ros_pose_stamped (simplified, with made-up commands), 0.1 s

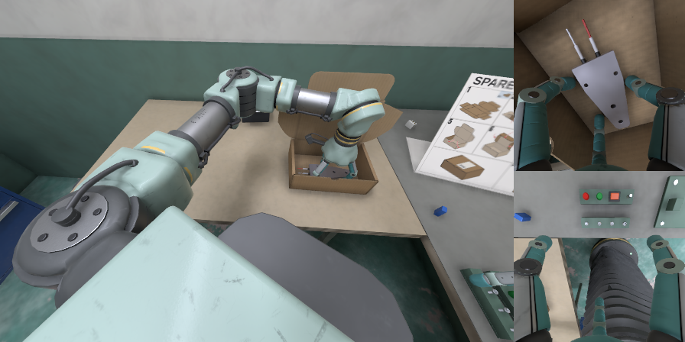R 361 -310 149, 0 0 -100, -100 0 0, 142, tips 0 -82 146, 71 41 147, -71 41 147. L 506 45 17, 0 0 -100, 82 58 0, 81, tips 0 51 147, 41 -24 146, -41 -24 146. Base. Head 34 52. Camera 88 41 482, 51 35 -79, 56 -83 0
right_pose: {position: {x: 0.3607, y: -0.3099, z: 0.1488}, orientation: {x: -0.708, y: 0.706, z: -0.001, w: 0.002}}
right_gripper: {position: 0.1421}
right_thumb: {thumb_x: 0.0000, thumb_y: -0.0817, thumb_z: 0.1463}
right_index: {index_x: 0.0713, index_y: 0.0407, index_z: 0.1465}
right_middle: {middle_x: -0.0715, middle_y: 0.0413, middle_z: 0.1470}
left_pose: {position: {x: 0.5061, y: 0.0447, z: 0.0174}, orientation: {x: 0.459, y: 0.888, z: -0.001, w: 0.001}}
left_gripper: {position: 0.0811}
left_thumb: {thumb_x: 0.0000, thumb_y: 0.0511, thumb_z: 0.1465}
left_index: {index_x: 0.0407, index_y: -0.0240, index_z: 0.1461}
left_middle: {middle_x: -0.0410, middle_y: -0.0236, middle_z: 0.1463}
base: {forward: 0.0000, left: 0.0000, turn_left: 0.000}
head: {pan: 0.594, tilt: 0.906}

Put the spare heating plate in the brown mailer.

right_pose: {position: {x: 0.3606, y: -0.3101, z: 0.1487}, orientation: {x: -0.708, y: 0.706, z: -0.001, w: 0.001}}
right_thumb: {thumb_x: 0.0000, thumb_y: -0.0825, thumb_z: 0.1471}
right_index: {index_x: 0.0704, index_y: 0.0408, index_z: 0.1467}
right_middle: {middle_x: -0.0714, middle_y: 0.0411, middle_z: 0.1470}
left_pose: {position: {x: 0.5052, y: 0.0449, z: 0.0191}, orientation: {x: 0.459, y: 0.888, z: -0.002, w: 0.001}}
left_gripper: {position: 0.0861}
left_thumb: {thumb_x: 0.0000, thumb_y: 0.0503, thumb_z: 0.1465}
left_index: {index_x: 0.0451, index_y: -0.0258, index_z: 0.1468}
left_middle: {middle_x: -0.0453, middle_y: -0.0253, middle_z: 0.1470}
